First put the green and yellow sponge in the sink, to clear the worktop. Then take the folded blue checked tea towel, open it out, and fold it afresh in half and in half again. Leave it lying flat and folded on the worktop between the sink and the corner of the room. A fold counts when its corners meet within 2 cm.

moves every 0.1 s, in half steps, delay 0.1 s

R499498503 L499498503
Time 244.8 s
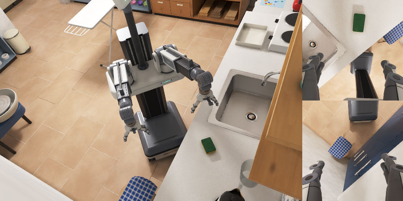C551 R423803425500600500596500528126t500425646i512574647m488574647e416749448 L526788452500600500404500472126t500575645i512426647m488426647e517735474

E490494
E465481
E432462
E401445
E385436
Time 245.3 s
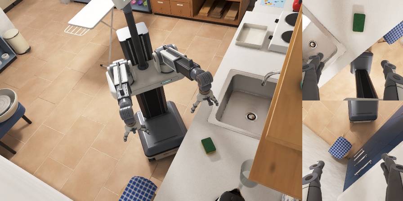C551 R423804425500600500596500528126t500425646i512574647m488574647e416749448 L526788452500600500404500472126t500575645i512426647m488426647e517735474

E388438
E411451
E445470
hold
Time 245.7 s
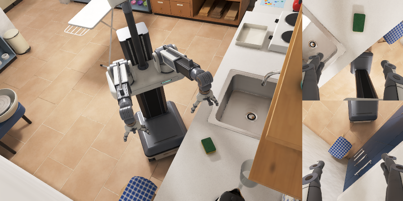C551 R423804425500600500596500528126t500425646i512574647m488574647e416749448 L526788452500600500404500472126t500575645i512426647m488426647e517735474

hold
hold
hold
hold
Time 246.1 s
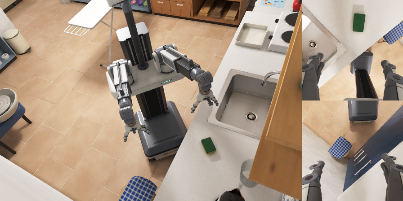C551 R423804425500600500596500528126t500425646i512574647m488574647e416749448 L526788452500600500404500472126t500575645i512426647m488426647e517735474

hold
L500514489t500494500i500506500m500506500
L502534475t500488500i500512500m500512500
L504556456500498500500t500488500i500512500m500512500
L505570445t500490500i500511500m500511500
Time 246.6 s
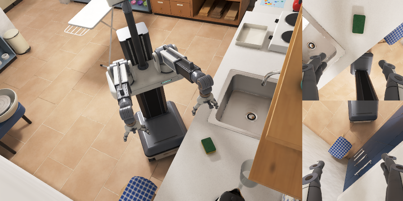C551 R423804425500600500596500528126t500425646i512574647m488574647e416749448 L527794447499600501404500472112t500565646i512436647m488436647e517741469

L505580439498498499500t500493500i500511500m500511500
L504582438t500494500i500511500m500511500
L505580439498498499500t500495500i500504500m500504500
L505578439t500494500i500504500m500504500
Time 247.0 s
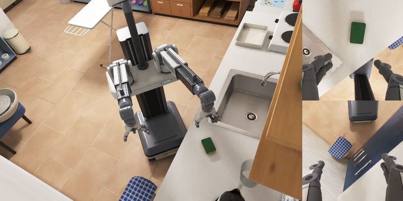C551 R423804425500600500596500528126t500425646i512574647m488574647e416749448 L527810436500600500404500471094t500558646i512447647m488447647e518751461

L506572443498498499500t500499500
L505566450t500492501i500511500m500511500
L502550461t500498500i500502500m500502500
L501536472t500497500i500502500m500502500
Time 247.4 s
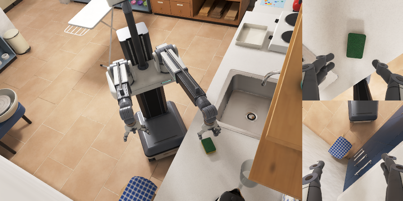C551 R423804425500600500596500528126t500425646i512574647m488574647e416749448 L529826423500600500405500470081t500551647i512454647m488454647e520767447

L501516487t500500499i500496500m500496500
L501504498
hold
hold
hold
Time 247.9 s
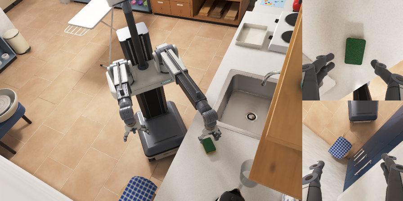C551 R423804425500600500596500528126t500425646i512574647m488574647e416749448 L529829421500600500405500470084t500551646i512450647m488450647e520769446

hold
L498492504
hold
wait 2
L499512502
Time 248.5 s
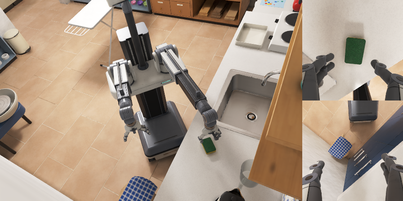C551 R423804425500600500596500528126t500425646i512574647m488574647e416749448 L529828422500600500405500469084t500551646i512450647m488450647e520768446

L499528502500502500500
L498548499500504500500
L496560498500506500500
L496562498500506500500
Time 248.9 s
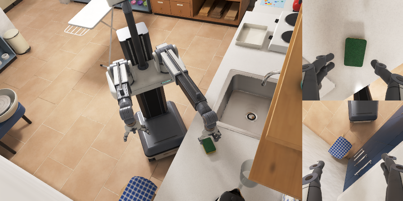C551 R423804425500600500596500528126t500425646i512574647m488574647e416749448 L529834421500600500404500471084t500551646i512450647m488450647e520773446

L496556498500506500500
L498544499
L497532501
L499516502
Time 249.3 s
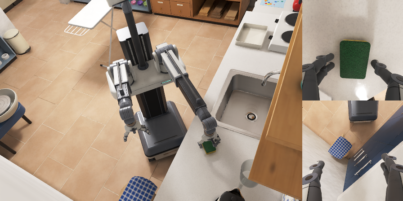C551 R423804425500600500596500528126t500425646i512574647m488574647e416749448 L528847421500600500403500474084t500551646i512450647m488450647e520785445

L499502502500502500500
L499496502
hold
Lt500494500i500503500m500503500
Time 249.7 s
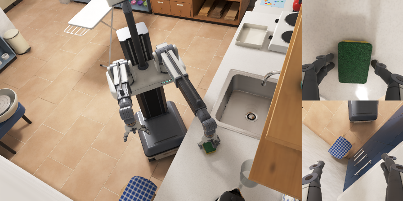C551 R423804425500600500596500528126t500425646i512574647m488574647e416749448 L528848421500600500403500475084t500551646i512450647m488450647e519785445

Lt500487500i500511500m500511500
hold
Li500511500m500511500
Lt500496500i500512500m500512500
Lt500490500i500512500m500512500
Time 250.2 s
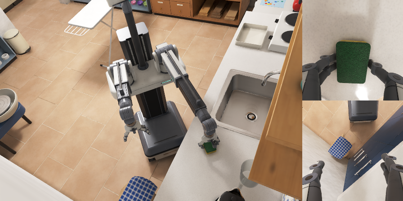C551 R423804425500600500596500528126t500425646i512574647m488574647e416749448 L528848421500600500403500475063t500540646i512460647m488460647e519785445

Lt500489500i500512500m500512500
Lt500492499i500513499m500513499
Lt500493498i500507498m500507498
Lt500480495i500516496m500516496
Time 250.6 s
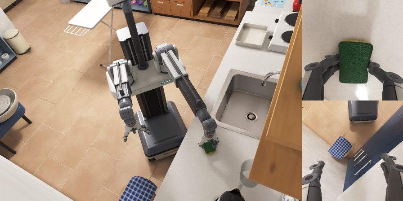C551 R423804425500600500596500528126t500425646i512574647m488574647e416749448 L528848421500600500403500475048t500536646i512470647m488470647e519785445

Lt500468489i500523492m500523492
Lt500467488i500524492m500524492
Lt500471488i500523492m500523492
Li500520493m500521493
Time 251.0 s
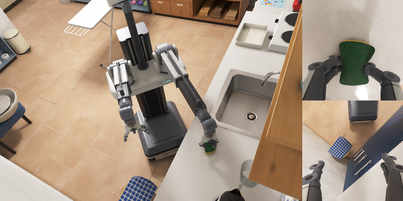C551 R423804425500600500596500528126t500425646i512574647m488574647e416749448 L528848421500600500403500475024t500521643i512480644m488480644e519785445

Lt500479491
Lt500481492i500517494m500517494
Lt500483494i500515496m500515496
R499498502t500504500i500496500m500496500 L499496502t500487496i500511497m500511497
R497504497500508500500t500512500i500488500m500488500 L499488502t500489497i500510498m500510498
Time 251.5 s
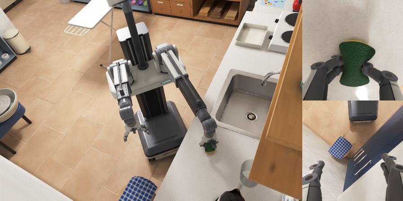C551 R423804425500600500596500528126t500425646i512574647m488574647e416749448 L528848421500600500403500475018t500519643i512483645m488483645e519785445

R496512489500518500500 L499476502t500490498i500509498m500509498
R492522483500528500500t500510499i500489499m500489499 L499464502t500493498i500507498m500507498
R492530479500534500500t500507499i500490499m500490499 L499456502t500494499i500506499m500506499
R492534474498538499500t500506500i500489500m500489500 L500452504t500495499i500505499m500505499
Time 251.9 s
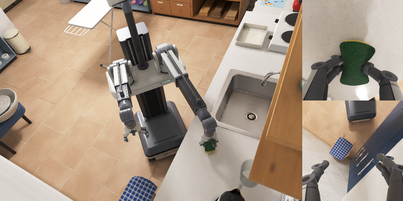C551 R422806422500600500598500517107t500437646i512561647m488561647e416752446 L528845421500600500403500475024t500522645i512482646m488481646e519782445

R492536474498540499500t500506500i500488500m500488500 L502454505t500495499i500504499m500504499
R491534476500540500500t500506500i500487500m500487500 L506460507t500495499i500504499m500504499
R491534476500540500500t500507500i500488500m500488500 L514464513t500495499i500504499m500504499
R492528479500534500500t500508500i500488500m500488500 L536468532t500495499i500504499m500504499
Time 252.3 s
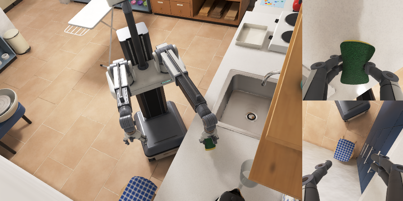C551 R421814417500600500599500490086t500444646i512548647m488548647e415758441 L528836421500600500403500475031t500527646i512479647m488479647e520775445

R494524484500528500500t500509500i500488500m500488500 L558474552i500504499
R495518487497522501500t500509500i500489500m500489500 L575484567
R497516488497520501500t500509500i500495500m500495500 L584494572t500491498i500507498m500507498
R496514489500520500500t500509500i500496500m500496500 L587500574t500488497i500509498m500509498
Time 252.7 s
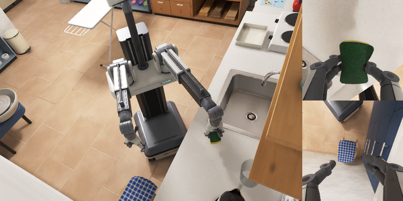C551 R419820413500600500595500469063t500454646i512534647m488534647e414763437 L539831430500600500403500475034t500529647i512477648m488477648e529771453

R496514489500520500500t500512500 L587502576t500487496i500510497m500510497
R494514489500518500500t500502500i500497500m500497500 L588502577
R494516489498518499500t500512498i500489498m500489498 L589500575t500489497m500508497
R494516489498518499500t500504500i500499500m500499500 L587500574t500491498i500508498
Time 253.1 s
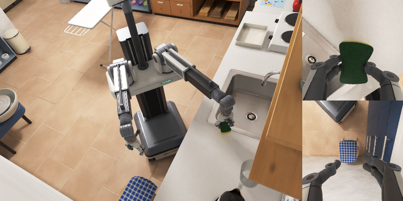C551 R419824410500600500590500456049t500465646i512531647m488531647e413765434 L557832445499600500403499475031t500526646i512479647m488478647e544772467

R496514489500518500500t500512498i500493499m500493499 L587500574
R496514489500518500500t500500501i500505501m500505501 L587500576t500490498m500508498
R494514489500520500500 L587500574t500489497i500509498
R494516489500520500500 L587502574
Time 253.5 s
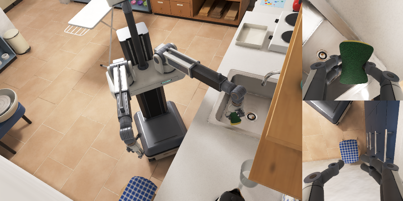C551 R418828407500600500582500443037t500472645i512526646m488526646e412769431 L578832462499600500403499475031t500527646i512479647m488479647e563772483

R494516489500520500500 L584510572t500490497i500508498
R494520484500524500500 L574536564i500507498m500507498
R493524482498530499500 L560562551t500492498i500506498
R492528479498532499500 L536588532
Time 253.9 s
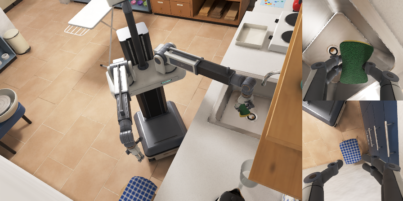C551 R417831404500600500573500432043t500469646i512530647m488530647e412772429 L593836475499600500403499475030t500526646i512479647m488479647e574775491

R493528482500532500500 L515602515m500506498
R493526482500530500500 L504610506
R493526482500530500500 L502610501t500491498i500507498m500507498
R491526481500530500500 L500612500t500490498i500508498m500508498
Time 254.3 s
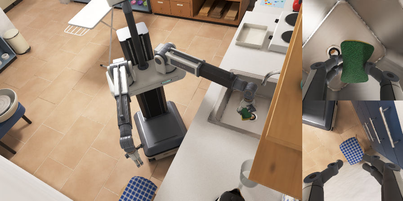C551 R416838400500600500556500417043t500469646i512530647m488530647e411777425 L598857479499600500403499475031t500527646i512478647m488478647e578792494

R491524481500528500500 L498610499t500489497i500509497m500509497
R492522483498526499500 L497602501m500509498
R493520486498524499500 L499590502t500490497
R496514489500520500500 L499570502i500507498m500508498
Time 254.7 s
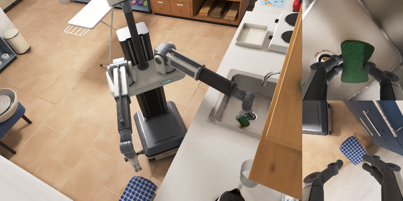C551 R414844395500600500536500407043t500469646i512530647m488530647e409783420 L598882479500600500403500475030t500526646i512479647m488479647e579816494

R497510492500514500500 L499548502i500507498
L499524502t500491498
Lm500507498
hold
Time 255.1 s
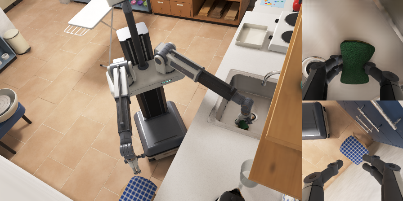C551 R414846394500600500528500404043t500469646i512530647m488530647e409784419 L598891479500600500403500475030t500526646i512479647m488479647e579822493

hold
Lt500492498
Li500506498
R499494502
hold
Lt500490497i500508498
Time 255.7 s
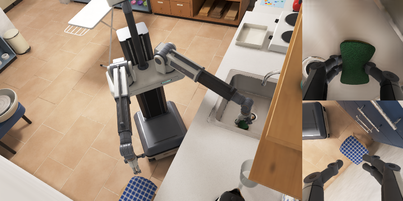C551 R414846394500600500529500404043t500469646i512530647m488530647e409784419 L598891479500600500403500475031t500527646i512479647m488479647e579822494

Lt500489497m500508498
Li500509498m500509498
Li500508498m500508498
Lt500497499i500501499m500501499
Lt500510500i500486500m500486500
Lt500519500i500477500m500477500
Lt500519499i500478499m500478499
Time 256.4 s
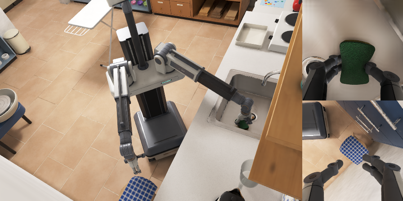C551 R414846394500600500529500404043t500469646i512530647m488530647e409784419 L598891479500600500403500475045t500533646i512471647m488471648e579822494

Lt500515499i500482498m500482498
Lt500507499i500492499m500492499
Lt500501500i500498500m500498500
Lt500498500m500502500
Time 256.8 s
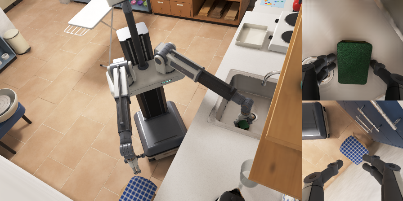C551 R414846394500600500529500404043t500469646i512530647m488530647e409784419 L598891479500600500403500475080t500549645i512452646m488452646e579822494

Li500502500
hold
Li500501500
hold
R497500501500502500500 L497494501
R497508501500508500500 L497476501
R498520504500514500500 L499450502
R498536504500520500500 L499418502
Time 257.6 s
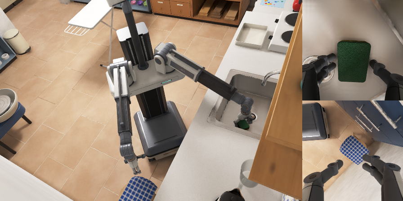C551 R414848394500600500524500403043t500469646i512530647m488530647e409786419 L598887479500600500403500475077t500547645i512454646m488454646e579818494

R499548502500526500500 L499398502
R500554500500530500500 L497386501
R499554502500530500500 L497384501
R499554502497530501500 L497384503
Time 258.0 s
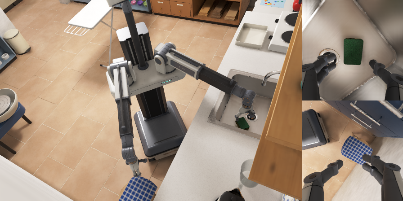C551 R414859394500600501504501400043t500469646i512530647m488530647e409795418 L598865479500600500403500475077t500547645i512454646m488454646e578800494

R497552501497528501500 L498386505500498500500
R499544502500524500500 L497388507499494497500
R499532502500520500500 L496388509497492497500
R499526502500516500500 L492386512495490496500
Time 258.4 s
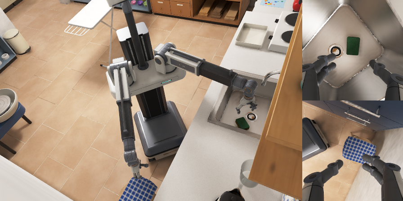C551 R414869394500600500486500401043t500469646i512530647m488530647e409803418 L597842479501600499404501472077t500547645i512454646m488454646e576780496

R499522502498514499500 L492386514495488498500
R497522501498512499500 L492386514495486498500
R497524501500512500500 L492388514495486496500
R499524502500514500500 L492388514497486497500
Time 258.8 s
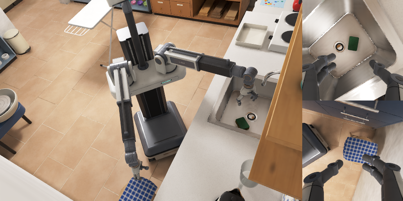C551 R413874394500600500477500403043t500469646i512530647m488530647e409808418 L596819482505600495407502463077t500547645i512454646m488454646e573761500

R499522502500514500500 L492386514497488497500
R499522502500514500500 L492386514495488496500
R499522502500514500500 L492388514495486496500
R499522502498514499500 L492388514495486496500
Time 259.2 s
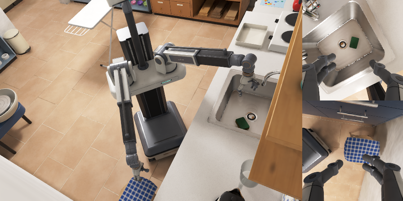C551 R413879394500600500468500405043t500469646i512530647m488530647e409811418 L595799484508599493410504456077t500547645i512454646m488454646e571747502

R499522502498514499500 L492386514495488496500
R499524502500514500500 L492386514495488496500
R499524502500512500500 L492388514497486497500
R500520500500512500500 L492396512496488498500
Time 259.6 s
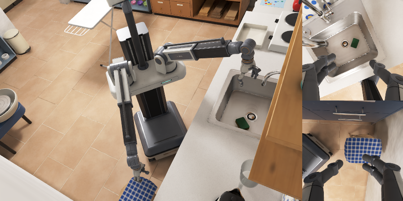C551 R414884394500600500459500409043t500469646i512530647m488530647e409816418 L594776486511599491415505447077t500547645i512454646m488454646e568728505

R500516500500510500500 L492408512496490498500
R499514502500508500500 L495428511497492497500
R499510502500506500500 L496446509497494497500
R497504501 L498470505498496499500
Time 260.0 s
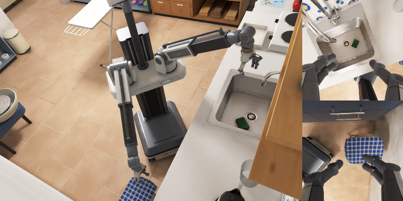C551 R414888394500600500453500412043t500469646i512530647m488530647e410819418 L593759488514598490419505442077t500547645i512454646m488454646e567712507

hold
L499498502
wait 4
L497498501
hold
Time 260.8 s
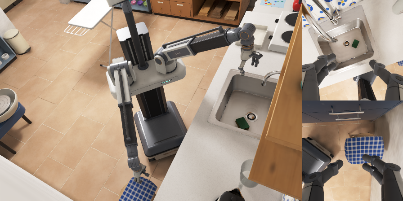C551 R413888394500600500452500412043t500469646i512530647m488530647e409820418 L593757488514598490420505441077t500547645i512454646m488454646e566709508

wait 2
R499500502 L498500504
R499506502e499510502 L498506504e500510500
R499516502e499520502 L499516502e501518503
R500526500e499530502 L499528502e500530500
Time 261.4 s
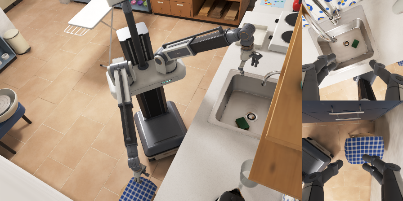C551 R413889394500600500452500412043t500469646i512530647m488530647e409821418 L593758488514598489420505441077t500547645i512454646m488454646e566710508

R500536500e500536500 L499536502e499538502
R499544502e499546502 L499544502e500546500
R499548502e499550502 L499548502e500550500
R499542502e499544502 L499542502e498544499
